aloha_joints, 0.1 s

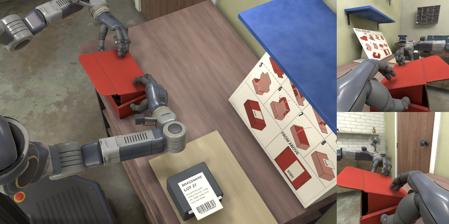R joints -40 29 57 68 53 -96 -55, 446 53 841, -35 70 -62, 56 69 46, 63, tips 16 8 124, 24 84 125, 7 87 125, -10 40 66, -21 39 59. L joints 55 41 -47 50 103 -102 -60, 444 238 846, -34 -70 -62, -59 67 -44, 57, tips 29 -12 124, 23 -85 126, 6 -84 125, -9 -40 66, -21 -39 59. Torso joints 558. Base. Camera 209 -648 1878, 24 48 -84, 90 -45 0
[0.961, 0.707, -0.828, 0.880, 1.800, -1.787, -1.053, 0.59, 0.029, -0.012, 0.124, 0.023, -0.085, 0.126, 0.006, -0.084, 0.125, -0.009, -0.040, 0.066, -0.021, -0.039, 0.059, -0.705, 0.508, 0.989, 1.193, 0.921, -1.682, -0.962, 0.65, 0.016, 0.008, 0.124, 0.024, 0.084, 0.125, 0.007, 0.087, 0.125, -0.010, 0.040, 0.066, -0.021, 0.039, 0.059, 0.558, 0.000, 0.000, 0.000]

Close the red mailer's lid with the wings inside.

[0.888, 0.749, -0.812, 0.771, 1.816, -1.777, -1.113, 0.80, 0.007, 0.008, 0.122, 0.023, -0.085, 0.126, 0.006, -0.084, 0.125, -0.009, -0.040, 0.065, -0.021, -0.039, 0.059, -0.665, 0.546, 0.969, 1.144, 0.886, -1.672, -0.970, 0.62, 0.014, 0.009, 0.125, 0.024, 0.084, 0.125, 0.006, 0.082, 0.125, -0.010, 0.040, 0.066, -0.021, 0.039, 0.059, 0.557, 0.000, 0.000, 0.000]
